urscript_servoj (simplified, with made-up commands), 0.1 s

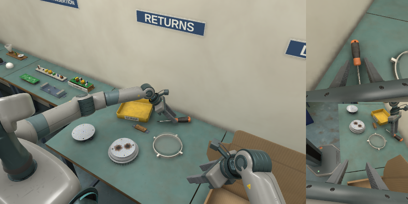R joints 114 90 -95 127 -58 75 -36, 419 -347 266, 15 56 -82, 97 -26 0, 60. L joints 72 10 -73 51 -99 53 -22, 852 -34 32, 34 -51 -79, -83 -56 0, 48. Torso joints 663. Base. Camera -49 -470 968, 65 42 -63, 54 -84 -1
right: servoj([1.9843, 1.5673, -1.6664, 2.2205, -1.0174, 1.3172, -0.6335])
right: rq_move(135)
left: servoj([1.2608, 0.1812, -1.2824, 0.8981, -1.7192, 0.9294, -0.3817])
left: rq_move(159)
set_torso([0.663])
set_base([0.000, 0.000, 0.0000])

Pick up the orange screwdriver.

left: servoj([1.2519, 0.1438, -1.2802, 0.8306, -1.7136, 0.9100, -0.4192])
set_base([0.000, 0.000, 0.0005])
